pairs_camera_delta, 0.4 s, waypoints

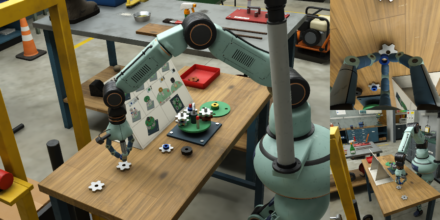R -153 164 1549, 7 86 51, -32 -46 83, 19, tips 0 -19 145, 14 8 144, -14 9 144. Base. Camera 975, -7 -86 -50

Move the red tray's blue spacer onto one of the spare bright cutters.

position x=-3 y=+10 z=+19 grip=-15 thumb thumb_x=+0 thumb_y=+6 thumb_z=-2 index index_x=-8 index_y=-6 index_z=-4 middle middle_x=+9 middle_y=-3 middle_z=-4
